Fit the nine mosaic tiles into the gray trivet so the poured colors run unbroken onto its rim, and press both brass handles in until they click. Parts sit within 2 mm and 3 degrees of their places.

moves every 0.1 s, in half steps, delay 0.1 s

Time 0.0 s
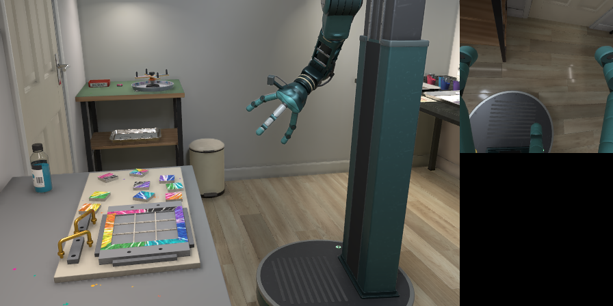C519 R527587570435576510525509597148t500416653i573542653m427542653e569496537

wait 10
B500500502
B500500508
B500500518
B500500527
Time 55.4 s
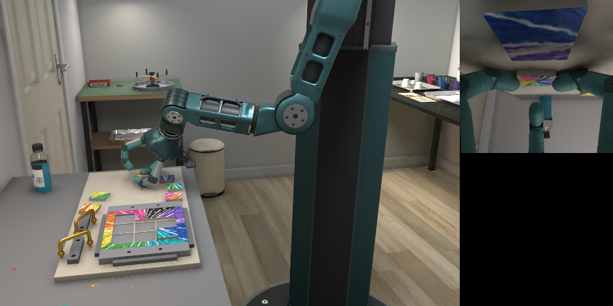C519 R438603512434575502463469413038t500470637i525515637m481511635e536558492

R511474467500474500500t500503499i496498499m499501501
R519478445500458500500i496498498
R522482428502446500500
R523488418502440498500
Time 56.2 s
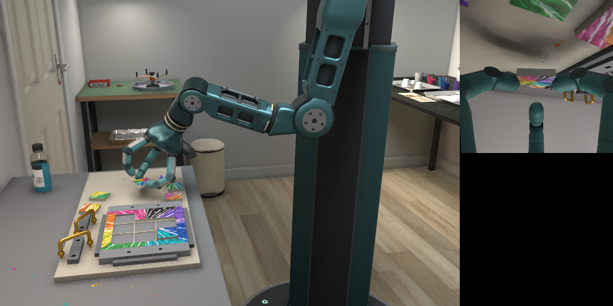C519 R447597481450576458532470410039t500470637i525515637m480512635e546560491

R521494415500438498500
R521496415500438500500
R523496416500438498500
R521496415502438498500
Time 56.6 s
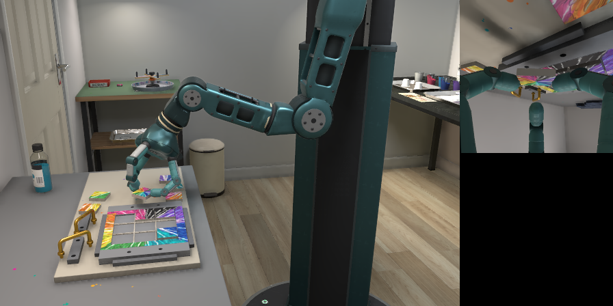C519 R452595462475577441568470433039t500470637i525515637m480512635e543560489

R521500415502438498500
R521502419500442498500t500503498i496497498
R518504427500448500500t500504498i495496497m501500499
R512512449500464500500i495496497m501499499
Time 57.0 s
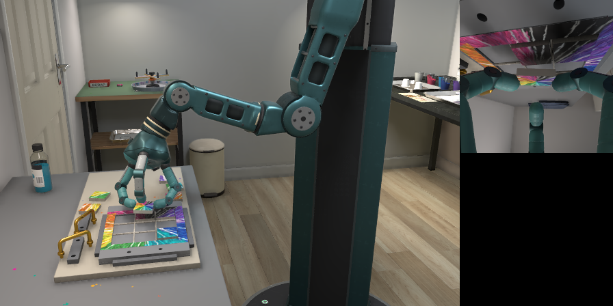C519 R457596445503578437590470468039t500470637i525515637m480512635e536558486

R508516471500478500500i495496497
R505510486i495496497
R502504496i495496497
Ri495496497
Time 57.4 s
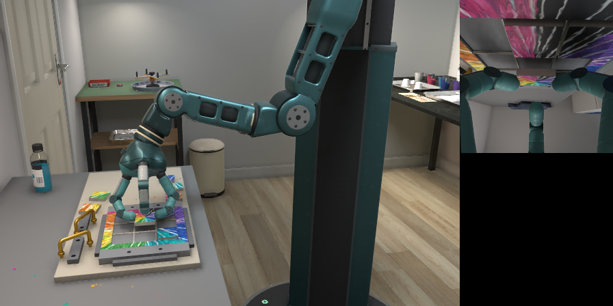C519 R459598440509578438593470477038t500470637i525514637m481511635e534557485

hold
R498500502498500498500
R498506502494496498500
R496510504492496499500
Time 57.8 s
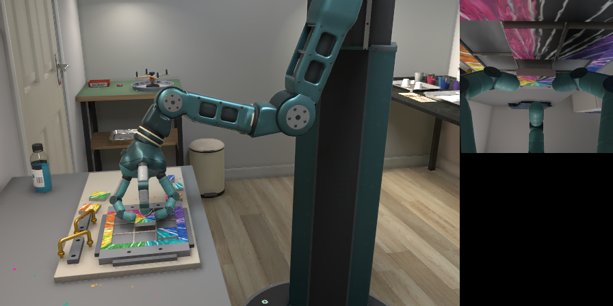C519 R459599441511576436593469478038t500470637i525514637m481511635e533557486

R498510502494498500500
R498508500i495496497
R500508500i495496497
Ri495495497
